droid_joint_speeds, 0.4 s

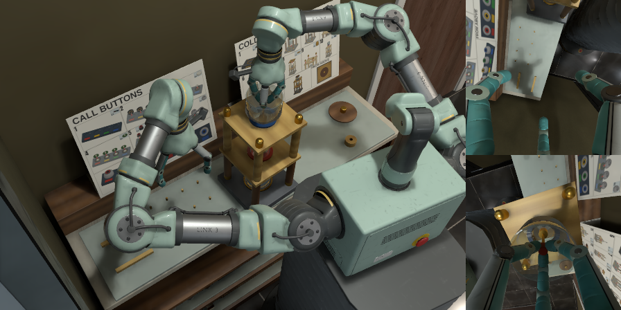R joints 125 -5 -92 75 -91 113 -104, 408 122 405, -1 3 -100, 84 -55 -2, 9, tips 0 -13 145, 11 6 145, -11 6 145. L joints 139 74 -104 118 -121 148 -137, 321 393 372, 0 -1 -100, -57 -82 0, 114, tips 0 65 146, 57 -33 147, -57 -32 147. Torso joints 332. Base. Camera -392 571 1345, 56 -25 -79, -41 -91 0

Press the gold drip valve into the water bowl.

[0.00, 0.00, 0.00, 0.00, 0.00, 0.00, -0.03, 0.91, -0.003, -0.048, 0.023, 0.052, 0.034, 0.033, -0.044, 0.029, 0.027, 0.00, 0.00, 0.00, 0.00, 0.00, 0.00, 0.00, 0.19, 0.000, 0.000, 0.000, 0.000, 0.000, 0.000, 0.000, 0.000, 0.000, 0.000, 0.000, 0.000, 0.000]
